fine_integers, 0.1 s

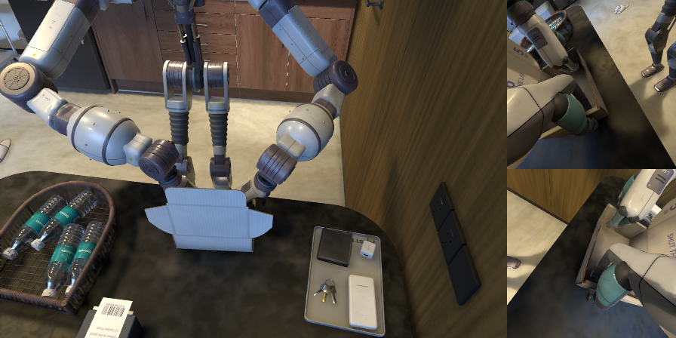R 573 69 27, -6 -36 -93, 14 92 -36, 1, tips 20 41 152, 26 69 150, 9 57 80. L 571 290 36, -3 23 -97, -6 97 23, 0, tips 20 -44 154, 25 -71 151, 9 -57 75. Base. Camera 1261 336 910, -72 -5 -70, -7 100 0
57258,6942,2726,-2323,-30499,5745,139,1979,4116,15174,2580,6892,14995,878,5697,8032,57092,28991,3620,1020,-30990,-3682,0,1963,-4443,15368,2466,-7142,15144,896,-5684,7473,0,0,0

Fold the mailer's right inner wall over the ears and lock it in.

57229,6793,2400,-2385,-30464,5904,212,2081,3969,15169,2573,7005,14992,879,5687,8069,56885,29127,3170,1014,-30898,-3643,26,1968,-4277,15315,2423,-7368,15123,896,-5625,7539,0,0,1
